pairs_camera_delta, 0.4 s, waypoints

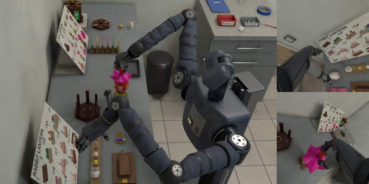R -94 -126 1900, -5 73 68, -67 -53 52, 29, tips 15 25 125, 24 69 125, 6 69 126, -9 39 63, -21 39 58. L -182 201 1368, -6 73 68, 93 -20 29, 96, tips 15 12 123, 21 -106 124, 4 -106 125, -13 -107 122, -28 -104 102. Base. Camera 1429, 6 -73 -68

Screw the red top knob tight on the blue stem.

R: position x=+0 y=-1 z=+0 rotation rx=+2.3 ry=-29.9 rz=-27.9 grip=-1 thumb thumb_x=+0 thumb_y=+0 thumb_z=+0 index index_x=+0 index_y=-1 index_z=+0 middle middle_x=+0 middle_y=+0 middle_z=+0 ring ring_x=+0 ring_y=+1 ring_z=+2 little little_x=+0 little_y=+0 little_z=+1 | L: rotation rx=+0.0 ry=-0.1 rz=+0.0 | base forward=+0 left=+0 turn_left=+0.0
